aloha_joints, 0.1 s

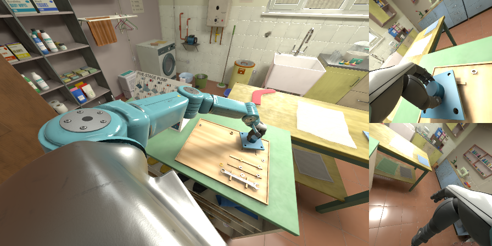R joints 94 102 -82 129 -110 70 -135, 371 -450 1142, 0 0 -100, 97 -24 0, 96, tips 15 -12 123, 21 106 124, 4 106 125. L joints 75 25 -92 57 65 -38 25, 646 176 927, 0 1 -100, -95 30 0, 36, tips 15 -21 124, 24 -72 125, 6 -71 125. Torso joints 399. Base. Head 53 45. Camera 90 65 1458, 43 57 -70, 80 -60 0
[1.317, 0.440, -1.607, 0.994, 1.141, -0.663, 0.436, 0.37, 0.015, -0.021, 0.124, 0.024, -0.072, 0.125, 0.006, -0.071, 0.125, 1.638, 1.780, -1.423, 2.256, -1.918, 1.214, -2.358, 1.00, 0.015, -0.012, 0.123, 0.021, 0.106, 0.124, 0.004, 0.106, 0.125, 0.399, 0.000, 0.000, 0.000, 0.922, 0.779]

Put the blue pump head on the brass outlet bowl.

[1.322, 0.430, -1.616, 1.044, 0.956, -0.747, 0.754, 0.22, 0.018, -0.050, 0.115, 0.022, -0.057, 0.122, 0.005, -0.057, 0.121, 1.638, 1.781, -1.424, 2.257, -1.918, 1.213, -2.358, 1.00, 0.015, -0.012, 0.123, 0.021, 0.106, 0.124, 0.004, 0.106, 0.125, 0.399, 0.000, 0.000, 0.000, 0.922, 0.779]
